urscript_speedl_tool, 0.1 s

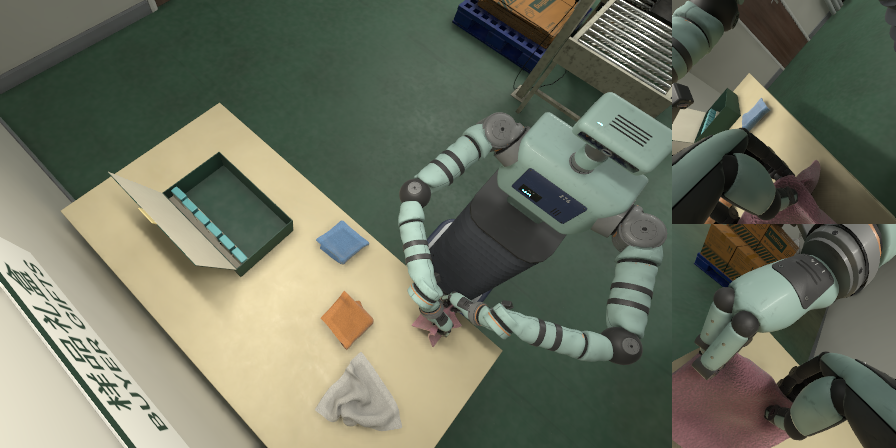R 389 1158 192, 0 100 0, 73 0 -69, 5, tips 15 32 103, 20 50 105, 4 50 105. L 445 1157 251, 0 100 0, 72 0 -69, 5, tips 7 -31 103, 14 -48 104, 4 -50 105. Base. Camera 1257, 7 91 41, 100 -7 0

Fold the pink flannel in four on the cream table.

speedl(in_tool([-0.003, 0.014, -0.075, 0.00, 0.00, 0.00]), a=5) # right
rq_move(255) # right
set_thumb([0.000, 0.000, 0.000]) # right
set_index([0.000, 0.000, 0.000]) # right
set_middle([0.000, 0.000, 0.000]) # right
speedl(in_tool([-0.007, 0.017, -0.070, 0.00, 0.00, 0.00]), a=5) # left
rq_move(255) # left
set_thumb([0.000, 0.000, 0.000]) # left
set_index([0.000, 0.000, 0.000]) # left
set_middle([0.000, 0.000, 0.000]) # left
set_base([0.000, 0.000, 0.00])
